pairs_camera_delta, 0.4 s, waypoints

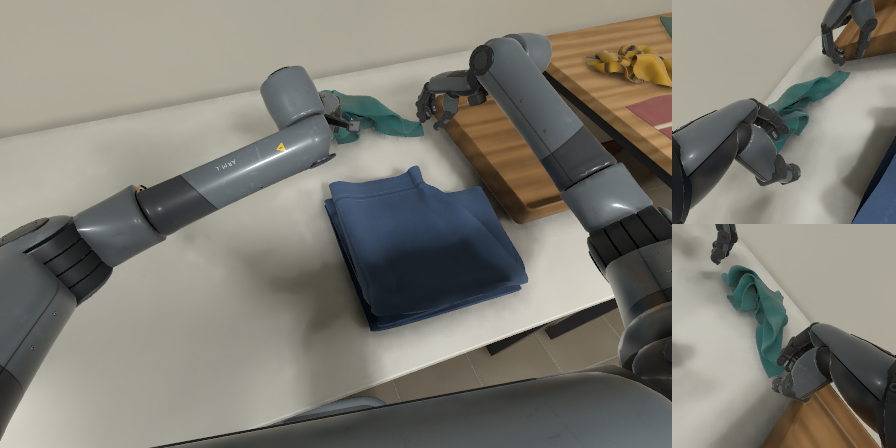R 217 -236 744, -5 52 85, -66 -66 36, 19, tips 17 29 124, 25 65 125, 6 65 124, -14 65 121. L -16 -176 675, 4 45 89, -20 88 -44, 50, tips 17 -13 123, 27 -80 125, 6 -80 125, -16 -80 121. Base. Head -9 56. Camera 1340, 0 -56 -83

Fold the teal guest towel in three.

R: position x=+1 y=-6 z=-11 rotation rx=-0.5 ry=-0.6 rz=-0.8 grip=+32 thumb thumb_x=+0 thumb_y=-16 thumb_z=+0 index index_x=+1 index_y=+16 index_z=+0 middle middle_x=+0 middle_y=+16 middle_z=+0 ring ring_x=-1 ring_y=+15 ring_z=+0 | L: position x=+0 y=+0 z=+0 thumb thumb_x=+0 thumb_y=+0 thumb_z=+0 index index_x=+0 index_y=+0 index_z=+0 middle middle_x=+0 middle_y=+0 middle_z=+0 ring ring_x=+0 ring_y=+0 ring_z=+0 | base forward=+0 left=+0 turn_left=+0.0 | head pan=+0.0 tilt=-0.1
